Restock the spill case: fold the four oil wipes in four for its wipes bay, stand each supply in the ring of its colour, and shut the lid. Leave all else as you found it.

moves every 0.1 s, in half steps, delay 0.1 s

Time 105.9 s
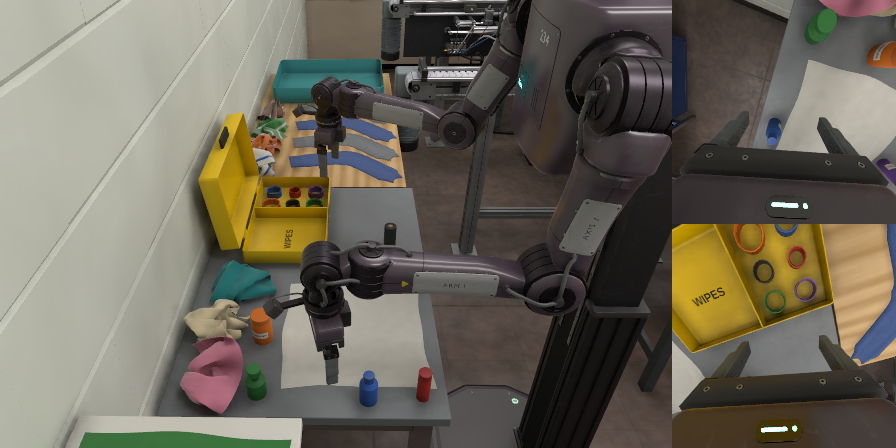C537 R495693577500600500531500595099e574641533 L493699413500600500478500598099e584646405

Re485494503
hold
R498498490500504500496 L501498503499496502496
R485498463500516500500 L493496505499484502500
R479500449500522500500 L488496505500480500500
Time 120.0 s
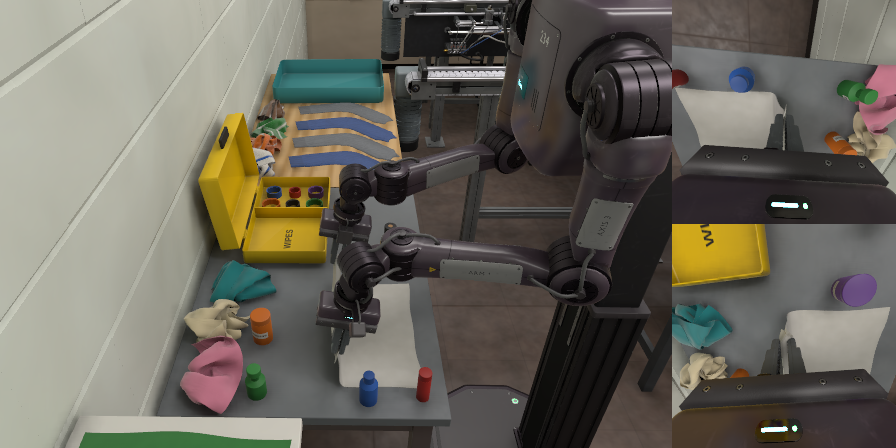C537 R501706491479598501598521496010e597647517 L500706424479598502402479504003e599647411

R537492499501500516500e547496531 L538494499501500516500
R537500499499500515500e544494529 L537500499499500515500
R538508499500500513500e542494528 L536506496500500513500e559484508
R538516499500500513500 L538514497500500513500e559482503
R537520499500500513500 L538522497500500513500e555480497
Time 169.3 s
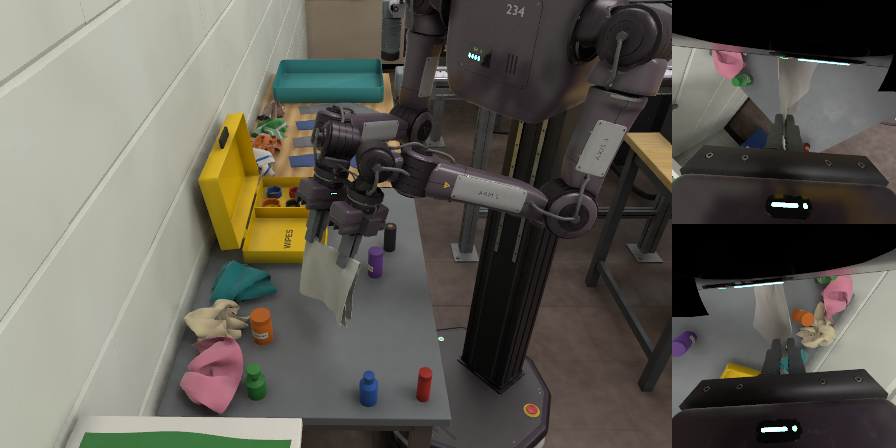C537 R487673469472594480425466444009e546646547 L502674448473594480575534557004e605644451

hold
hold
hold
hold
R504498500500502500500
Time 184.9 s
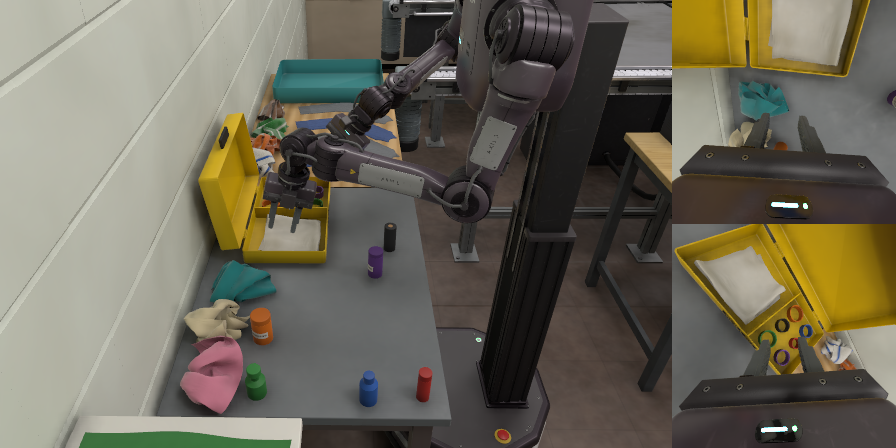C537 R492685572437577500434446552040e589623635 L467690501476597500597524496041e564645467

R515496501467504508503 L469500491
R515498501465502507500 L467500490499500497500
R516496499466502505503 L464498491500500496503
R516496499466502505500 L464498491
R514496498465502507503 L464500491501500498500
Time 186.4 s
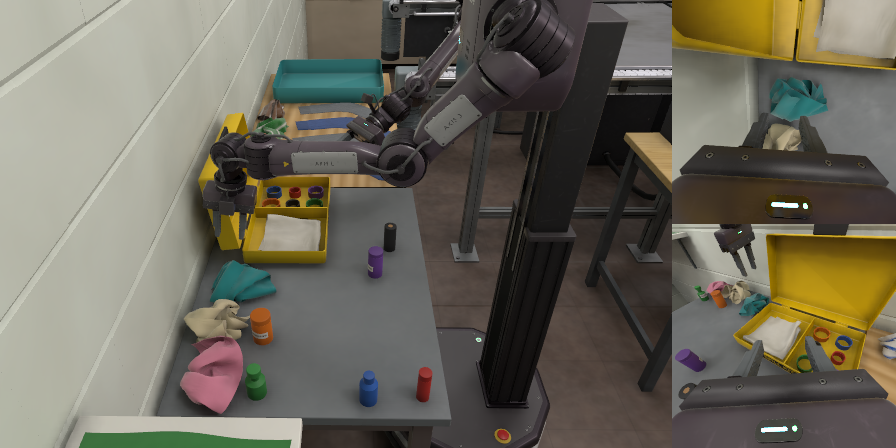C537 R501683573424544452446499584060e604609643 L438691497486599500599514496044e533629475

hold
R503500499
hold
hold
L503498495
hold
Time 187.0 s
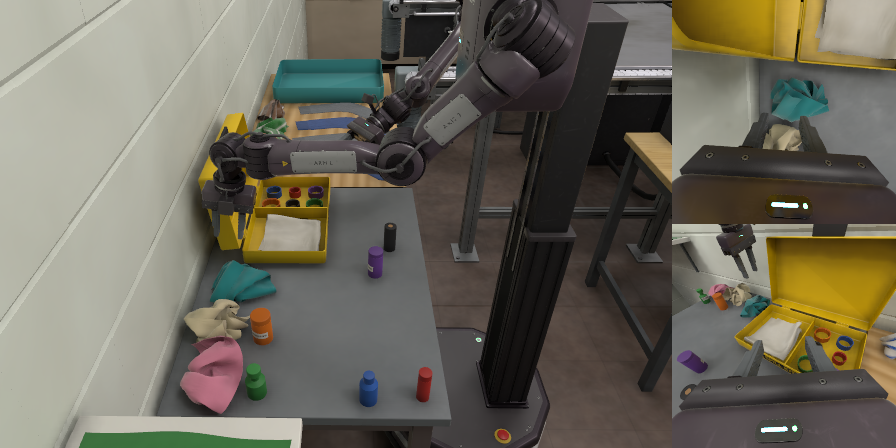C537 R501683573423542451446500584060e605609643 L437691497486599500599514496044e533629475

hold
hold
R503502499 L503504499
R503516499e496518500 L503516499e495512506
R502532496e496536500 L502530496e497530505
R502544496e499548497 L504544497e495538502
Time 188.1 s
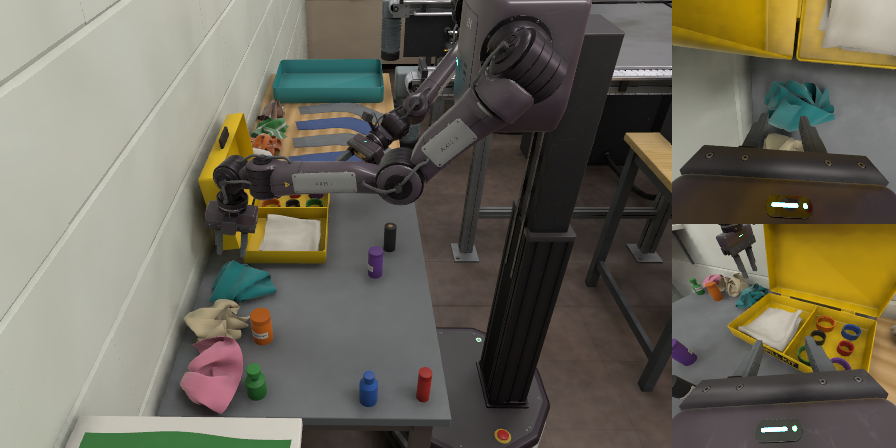C537 R501697573423542451446500584060e604622642 L437705497486599500599514496044e533641475

R504510497e497518505 L503508499e495520502
Re499506502
hold
hold
hold
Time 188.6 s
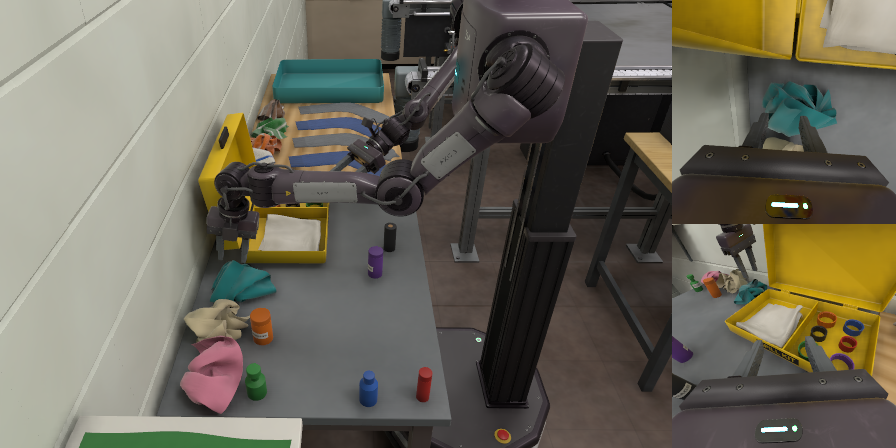C537 R501700573423542451446500584060e604626643 L437708497486599500599514496044e533647475

L498504499500500500497
R501498498 L496510498500500500493
L496516500501500498500
L496520498
L499520497
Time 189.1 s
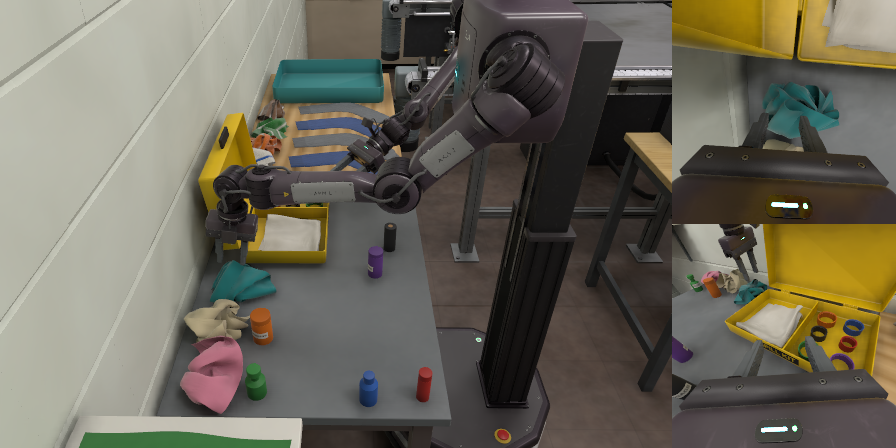C537 R501700573423542451446500584060e604626643 L436711497486599500599514496044e531645476

L502520496
L503518499
L503516499
L503512499
L502508496
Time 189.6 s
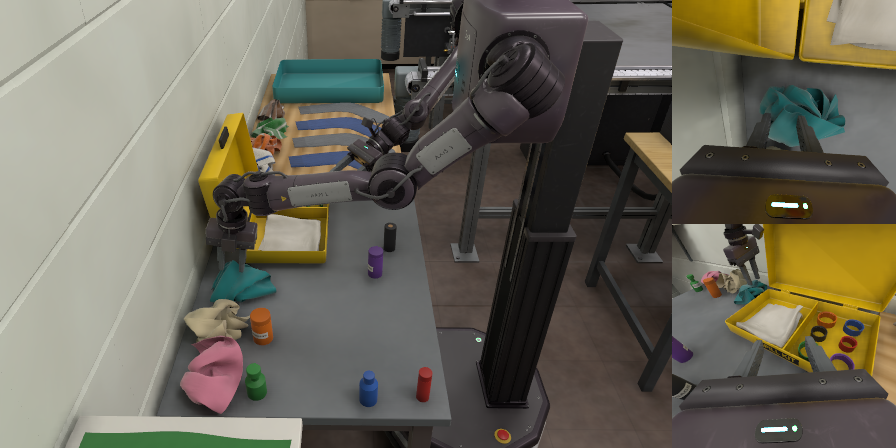C537 R501700573423542451446500584060e604626643 L436716497487599500599513496037e529643476

L504504497
hold
hold
hold
L503498499500500500490
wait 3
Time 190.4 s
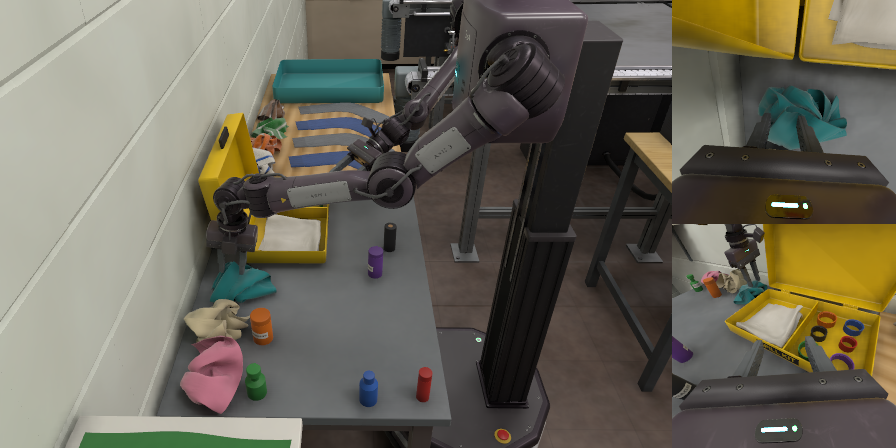C537 R501700573423542451446500584060e604626643 L436718497487599500599513496037e529642476

hold
hold
hold
hold
L502498496502500501490
L502498496502500501490
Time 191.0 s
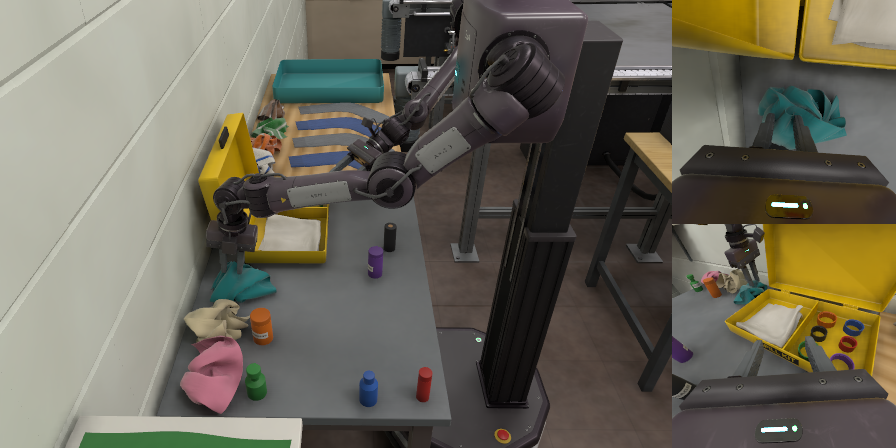C537 R501700573423542451446500584060e604626643 L436718497487599500599513496020e529642476

L504498497
hold
L504498497500500500492
hold
hold
hold
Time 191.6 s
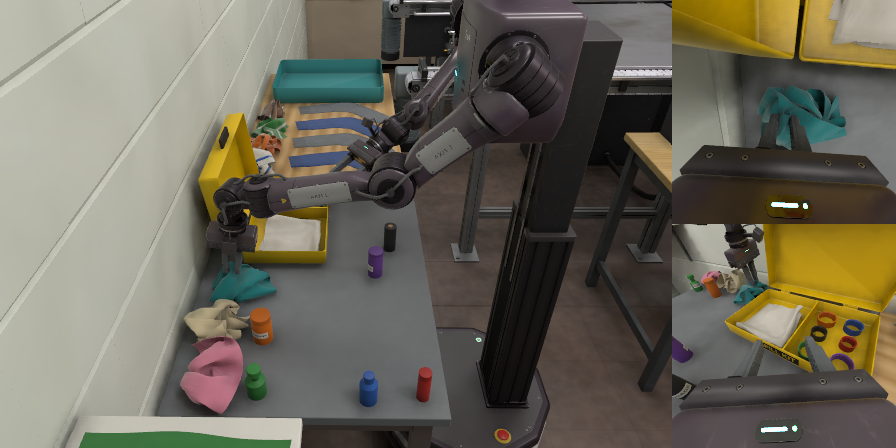C537 R501700573423542451446500584060e604626643 L436718497487599501599514496013e529643476

hold
hold
L503498499500500500495
hold
hold
hold
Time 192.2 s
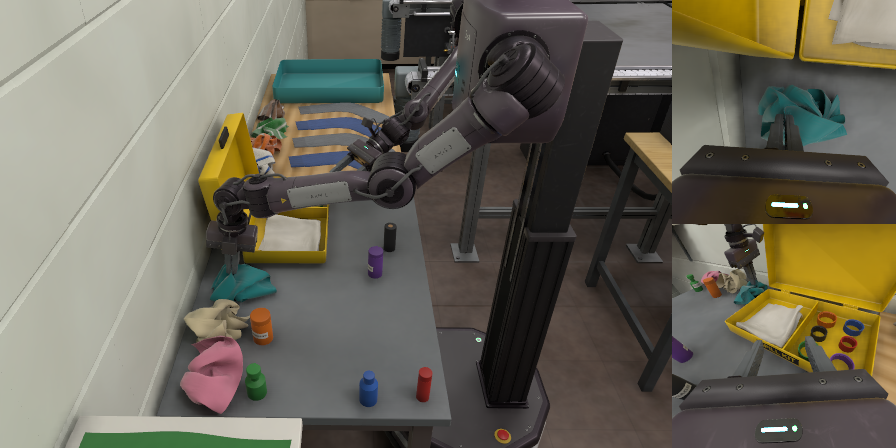C537 R501700573423542451446500584060e604626643 L436718497487599501599513496003e529642476

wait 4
L504488497
L504476497
L505466496
L507458495
L507456495
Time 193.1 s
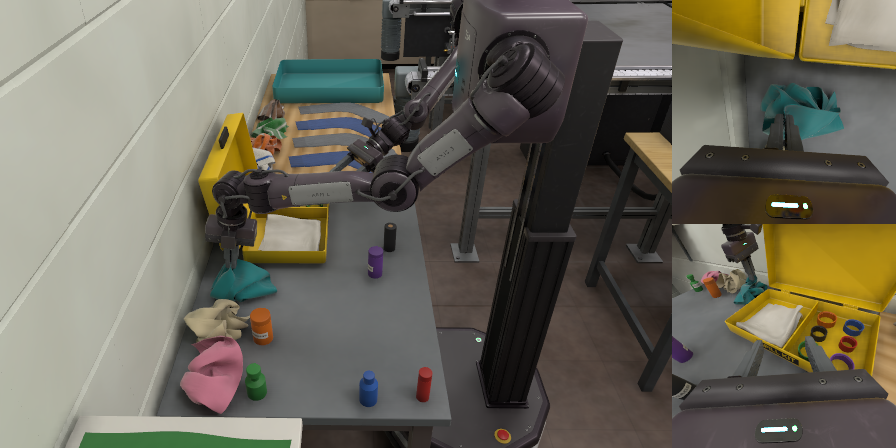C537 R501700573423542451446500584060e604626643 L436712497486599501599514496003e530644476

L507458495500498500500
L510458494501496503500
L512460495502494505500
L513460493502492505500
L513460491502490505500
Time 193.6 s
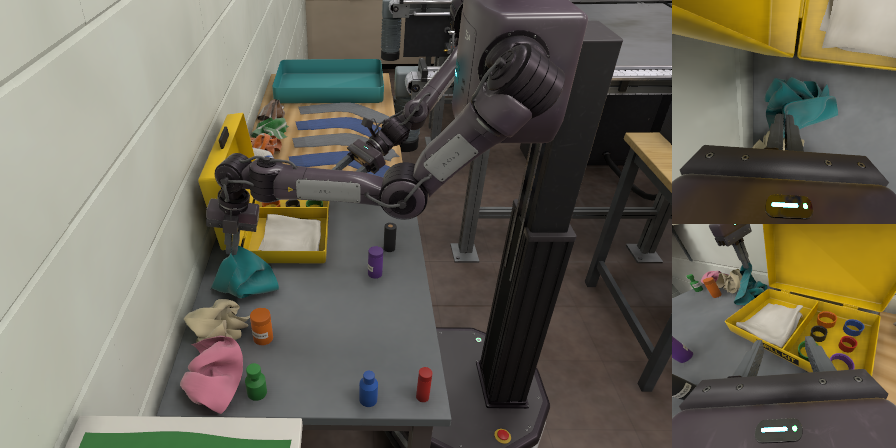C537 R501700573423542451446500584060e604626643 L438701496484599501599516499003e535648475

L516460490502490505500
L519460489501492507500
L522462489501492507500
L523464489504492506500
L523468489502492505500
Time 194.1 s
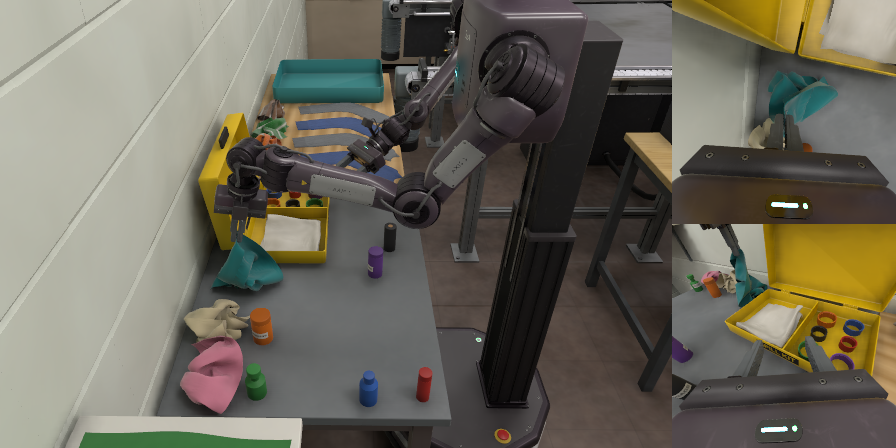C537 R501700573423542451446500584060e604626643 L442690494477597501597523508003e541653473

L521472490502492505500
L516478490
L513486493502496501500
L506494496
hold
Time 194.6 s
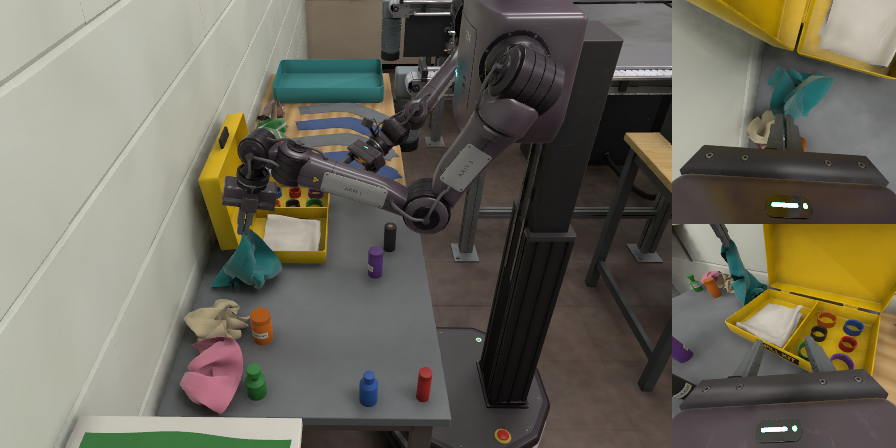C537 R501700573423542451446500584060e604626643 L447685492474597501596525513003e546656472

hold
R503496499 L503496499
R503486499e498488499 L504484497e498486499
R501470498e499472497 L502468496e499468497
R502456496e498460499 L502456496499500502500e496456498
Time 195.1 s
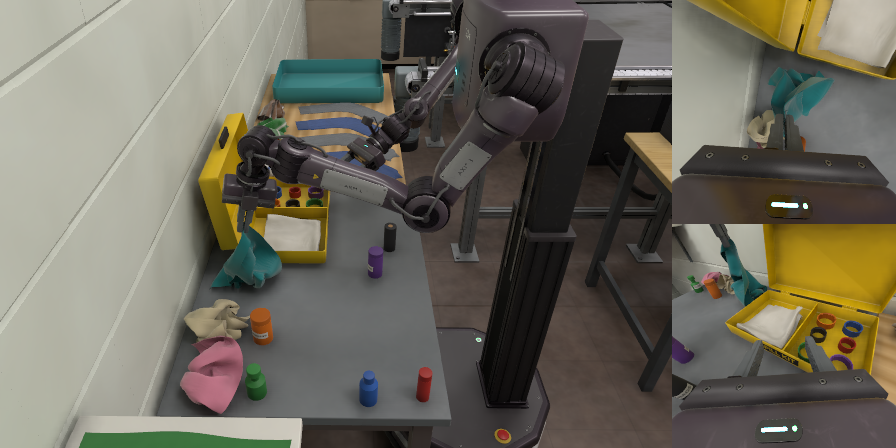C537 R501698573423542451446500584060e604625643 L447682492474597501596525514003e546655472

R504448497e499454502 L503450499e496454500
R503448499e498454504 L503448499e495454502
R503454499e497458501 L503452499e495456502
R501460498e499464497 L501460498e497458501
R501474498e501474494 L501474498e500462500
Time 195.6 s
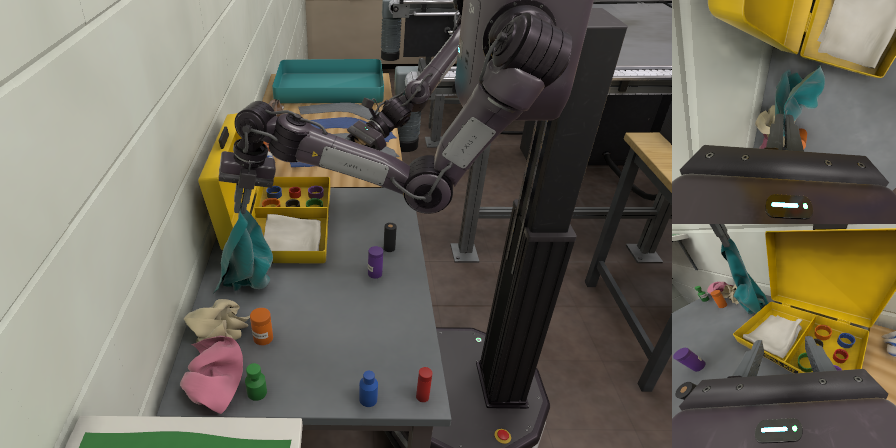C537 R501685573423542451446500584060e604612644 L447669492474597501596526514003e546643472

R502488496
hold
hold
hold
R503498499
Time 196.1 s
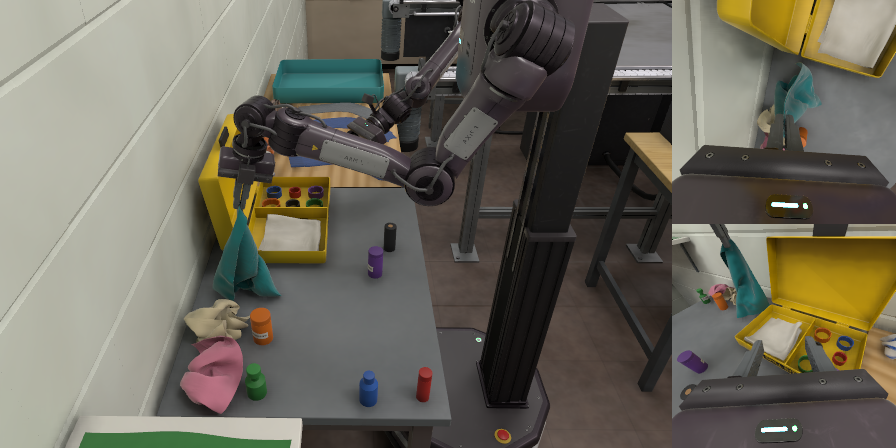C537 R501683573423542451446500584060e604609643 L447667492474597501596526514003e546638472

R503498499
hold
hold
hold
hold
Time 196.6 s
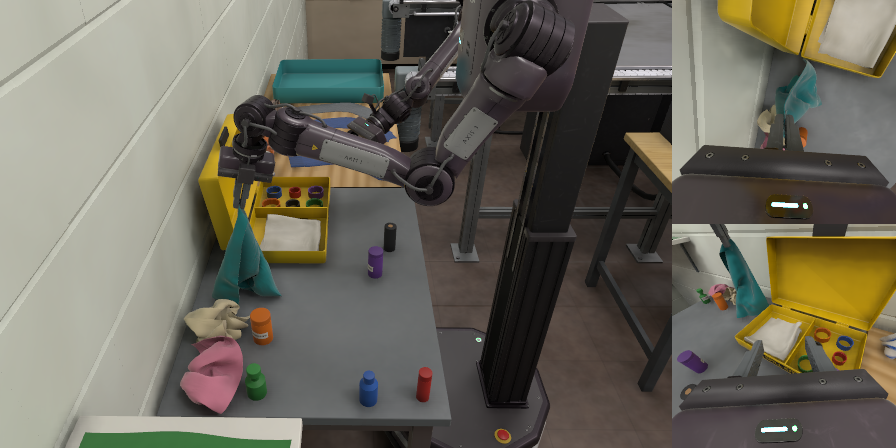C537 R501683573423542451446500584060e604609643 L447667492474596501596526514003e546638472

hold
hold
hold
hold
hold
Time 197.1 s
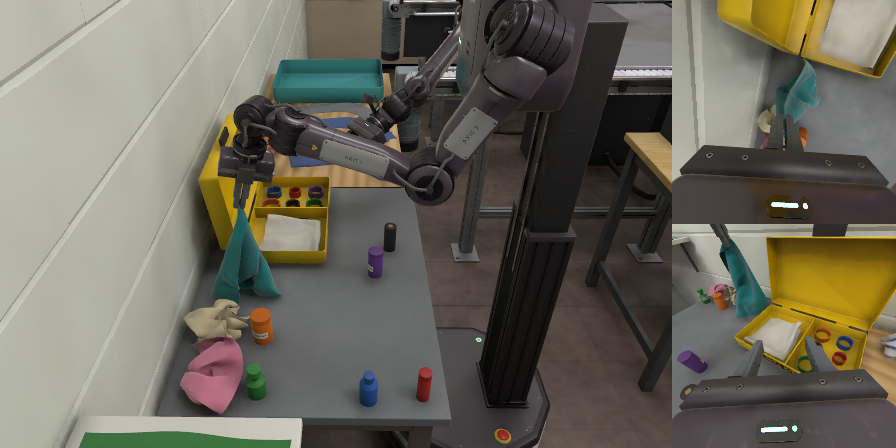C537 R501683573423542451446500584060e604609643 L447667492474597501596526514003e546638472

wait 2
L501484498503498508500
L501466498504496518500
L503450499505492525500
L502442501507490530500
L500440500508490533500
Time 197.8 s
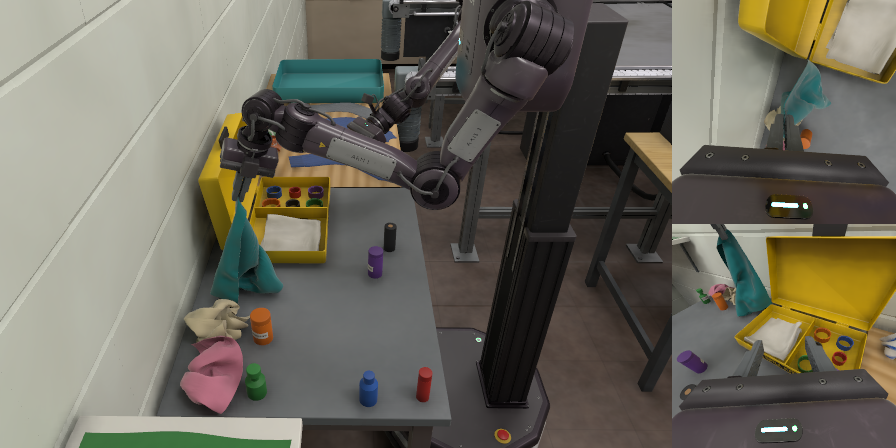C537 R501683573423542451446500584060e604609643 L446660492463593502591536518003e550640470

L498442499508490533500
L498446499507490535500
L501450503508492533500
L504454502513490527500
L505458503520486519500
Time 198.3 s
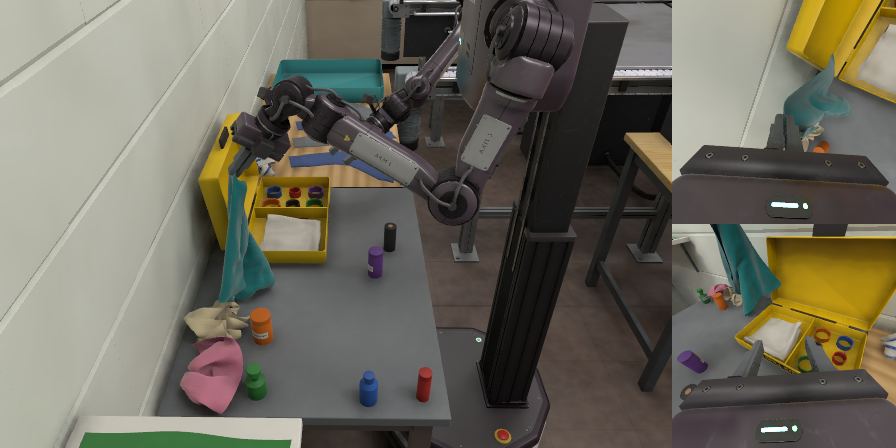C537 R501683573423542451446500584060e604609643 L446645493435576503574561529003e557643460

L505464503525484513500e516506517
L507466504528482507500e516508535
L507468504530482507500e513506536
L508468502530482507500
L507468499530482507500
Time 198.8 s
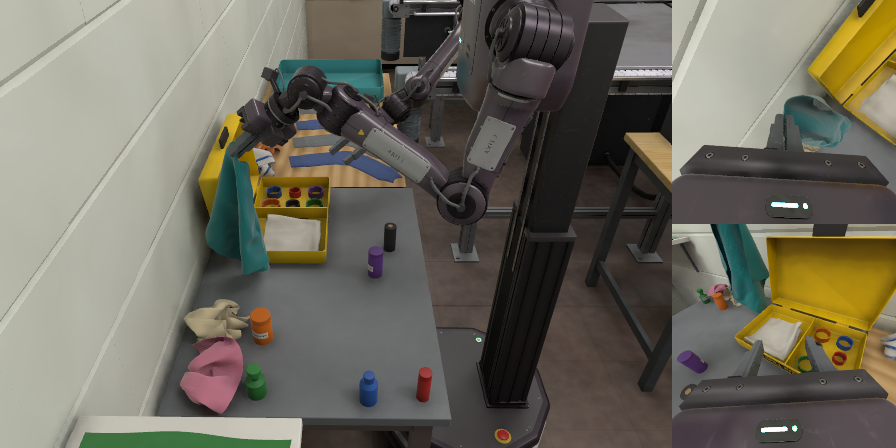C537 R501683573423542451446500584060e604609643 L447635494426566510560559554003e562645464

L508470502530484507500
L510472503530484507500
L508472502530482507500
L508474502530482507500
L508474502531482505500
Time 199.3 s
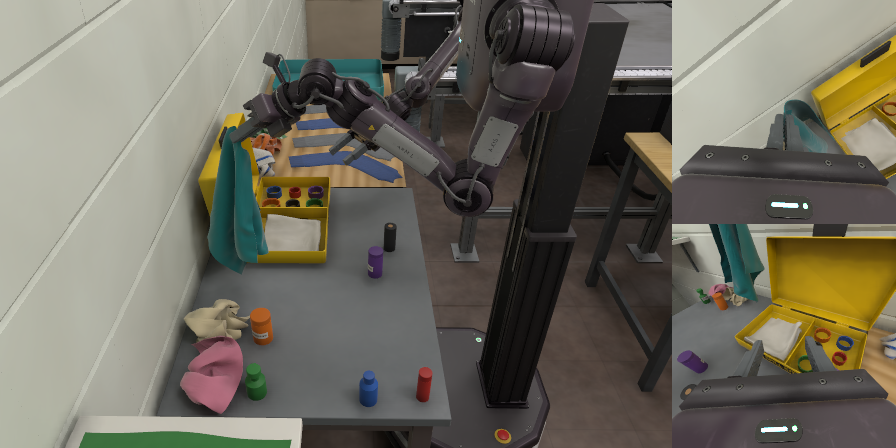C537 R501683573423542451446500584060e604609643 L449627495420558515546543578003e566646473

L508474502530482507500
L510478503530482507500
L511478501530484507500e517500515
L510478503530484507500e513502505
L511482501530484507500e513502500
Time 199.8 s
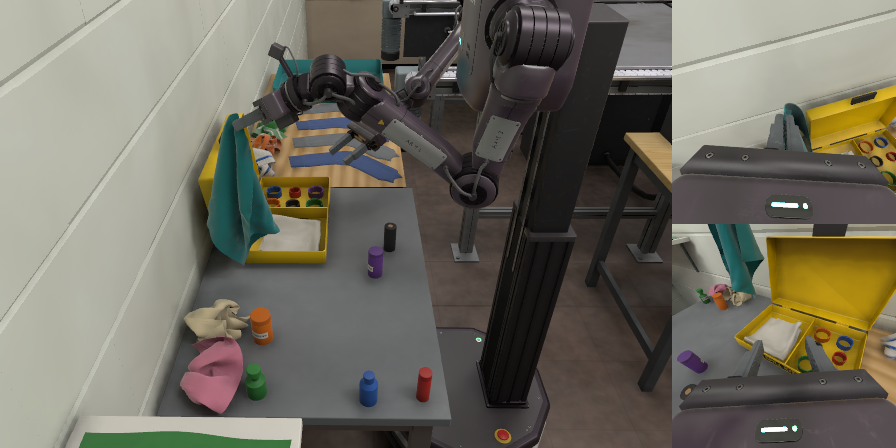C537 R501683573423542451446500584060e604609643 L451621497414549517529519594003e571646479

L510482503531482505500e513500505
L512484504531484500500e504500502
L513486505531486496500e494500495
L513488505530486493500e489498499
L512488504531486491500e488496510
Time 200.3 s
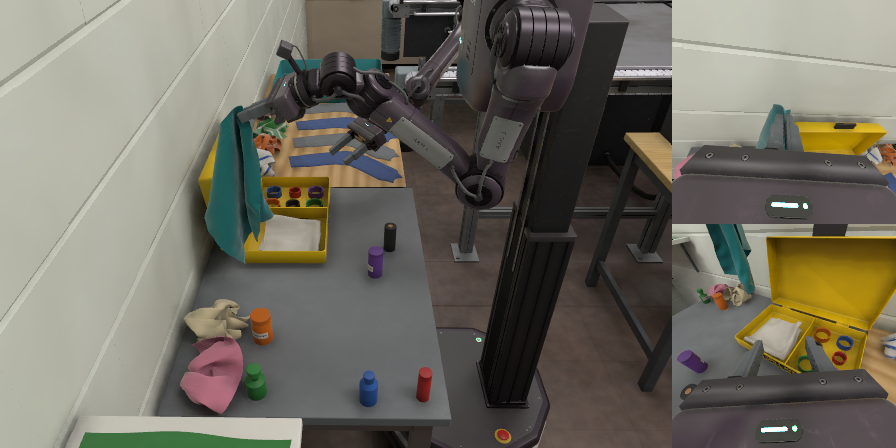C537 R501683573423542451446500584060e604609643 L453617498411543517514490599003e573646479

L512488506532486490500e487496512
L514488507531486491500e486498497
L514486507531486491500e483500485
L514488507531486491500e481500488
L514488507531486491500e485498499
